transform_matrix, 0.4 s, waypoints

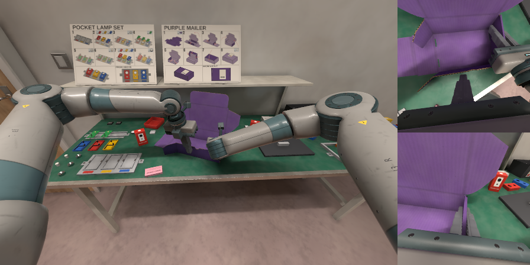R 724 -14 34, 83 -13 -54, -15 -99 -1, 9. L 590 150 70, 18 -17 -97, -15 -98 14, 0. Base. Camera 136 17 493, 81 16 -57, 19 -98 0
right matrix: 0.531 -0.153 0.834 0.724 -0.087 -0.988 -0.126 -0.014 0.843 -0.006 -0.538 0.034; gripper: 0.009
left matrix: 0.971 -0.153 0.184 0.590 -0.122 -0.978 -0.169 0.150 0.206 0.142 -0.968 0.070; gripper: 0.000
base: 0.000 0.000 0.000

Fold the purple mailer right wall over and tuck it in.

right matrix: 0.522 -0.161 0.838 0.728 -0.088 -0.987 -0.135 -0.014 0.849 -0.003 -0.529 0.006; gripper: 0.005
left matrix: 0.971 -0.154 0.180 0.608 -0.124 -0.978 -0.169 0.150 0.202 0.141 -0.969 0.069
